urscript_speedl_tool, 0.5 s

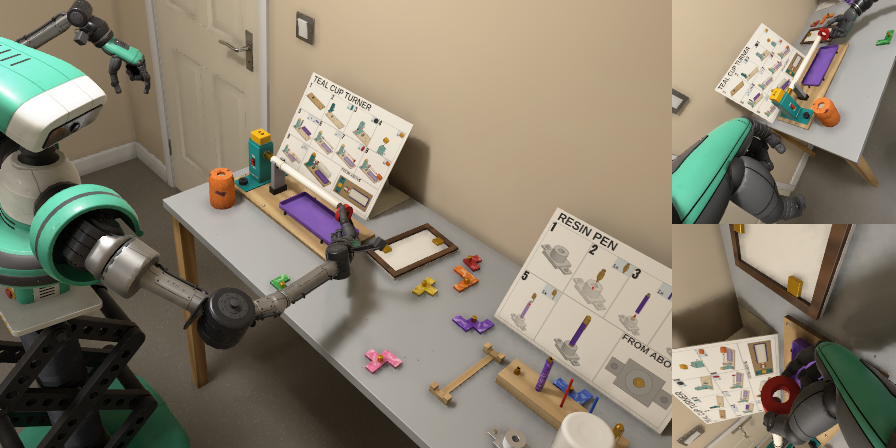R 84 962 1294, -17 -29 94, 38 86 34, 29, tips 17 18 124, 15 77 125, 6 46 61, -10 44 55, -22 43 49. L -501 755 1536, -1 100 -1, -99 -1 -11, 37, tips 15 -11 124, 15 -82 125, 6 -43 74, -10 -40 66, -21 -39 59. Base. Camera 1068, 4 61 79, 100 -6 0

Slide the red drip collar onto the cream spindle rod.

speedl(in_tool([-0.007, -0.008, 0.036, -0.08, -0.01, -0.04]), a=5) # right
rq_move(219) # right
set_thumb([0.006, 0.035, -0.018]) # right
set_index([0.006, -0.029, -0.015]) # right
set_middle([0.000, -0.002, 0.003]) # right
set_ring([0.000, 0.000, 0.000]) # right
set_little([-0.001, 0.000, 0.003]) # right
speedl(in_tool([0.000, 0.000, 0.000, 0.00, 0.00, 0.00]), a=5) # left
rq_move(157) # left
set_thumb([0.000, 0.000, 0.000]) # left
set_index([0.000, 0.000, 0.000]) # left
set_middle([0.000, 0.000, 0.000]) # left
set_ring([0.000, 0.000, 0.000]) # left
set_little([0.000, 0.000, 0.000]) # left
set_base([0.000, 0.000, 0.000])
